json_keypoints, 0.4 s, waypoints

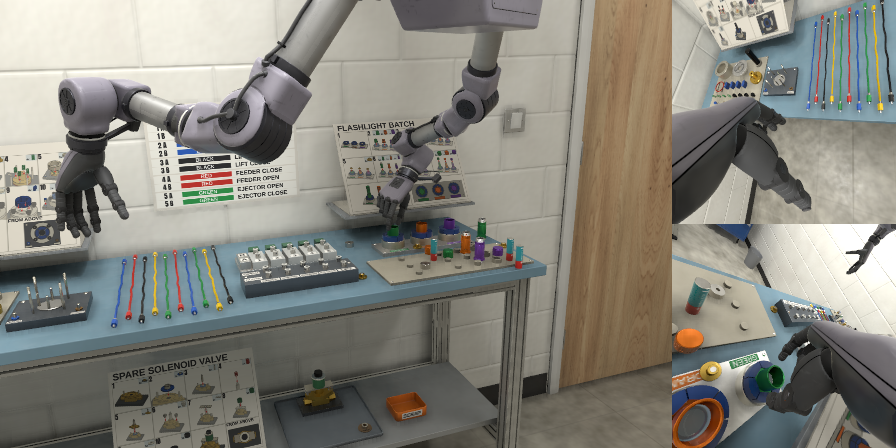R 403 -390 944, 19 5 -98, 0 100 5, 32, tips 15 15 124, 23 79 126, 5 43 73, -11 40 65, -27 37 59. L 492 451 1142, -37 -5 -93, -93 -7 37, 96, tips 15 12 123, 26 -105 124, 5 -106 125, -16 -106 122, -40 -102 103. Base. Camera -441 945 1402, 60 -75 -28, -79 -61 -3
{"right": {"points": [380.0, -395.6, 1061.9, 403.0, -415.9, 943.0, 402.9, -364.3, 945.4], "thumb": [15.1, 14.7, 124.4], "index": [23.4, 79.3, 125.5], "middle": [5.0, 43.3, 73.1], "ring": [-11.4, 40.3, 64.8], "little": [-27.0, 37.4, 58.6]}, "left": {"points": [535.7, 456.6, 1253.0, 438.0, 446.6, 1162.9, 545.4, 455.2, 1120.1], "thumb": [15.0, 12.0, 123.1], "index": [25.9, -105.4, 124.4], "middle": [5.0, -106.2, 125.3], "ring": [-16.1, -106.3, 121.7], "little": [-39.7, -102.0, 103.2]}, "base": [0.0, 0.0, 0.000]}

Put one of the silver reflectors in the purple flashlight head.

{"right": {"points": [288.1, -457.2, 1075.3, 286.9, -482.6, 955.2, 310.6, -435.8, 956.5], "thumb": [14.8, 14.8, 124.4], "index": [24.0, 78.9, 125.6], "middle": [5.0, 43.3, 73.7], "ring": [-11.5, 40.4, 65.3], "little": [-27.2, 37.5, 59.1]}, "left": {"points": [535.4, 456.8, 1253.0, 437.7, 446.8, 1162.9, 545.2, 455.4, 1120.0]}, "base": [0.0, 0.1, 0.000]}
